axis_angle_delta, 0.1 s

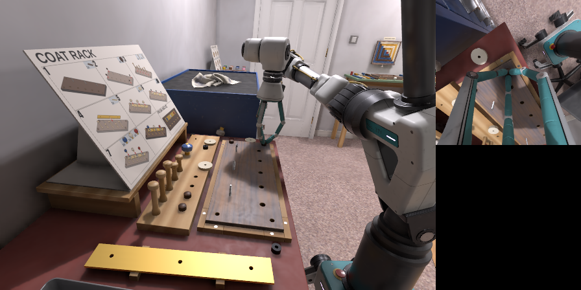R 384 -236 42, 0 0 -100, -37 93 0, 6, tips 0 -9 200, 8 4 199, -8 5 199. Base. Camera 551 505 362, 0 -91 -42, -100 -1 3

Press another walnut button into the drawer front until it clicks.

position: 0.0 0.0 -0.7; rotation: 0.82 -0.50 -0.29 0.1; gripper: 0.6; thumb: 0.0 0.0 0.0; index: 0.0 0.0 0.0; middle: 0.0 0.0 0.0
base: 0.0 0.0 0.0
